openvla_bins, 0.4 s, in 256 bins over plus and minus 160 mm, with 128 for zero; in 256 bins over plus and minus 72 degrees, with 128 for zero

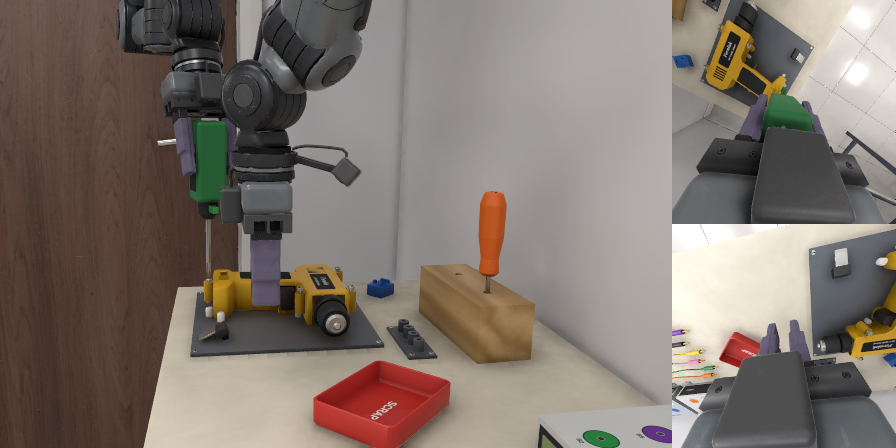R -77 73 691, -2 98 19, -18 -19 96, 18. L -172 -80 858, 14 99 -10, -86 7 -50, 46. Base. Camera 297, 2 -98 -19

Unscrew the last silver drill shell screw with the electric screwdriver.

128 128 128 128 128 128 49 128 134 129 128 128 128 100 128 128 128
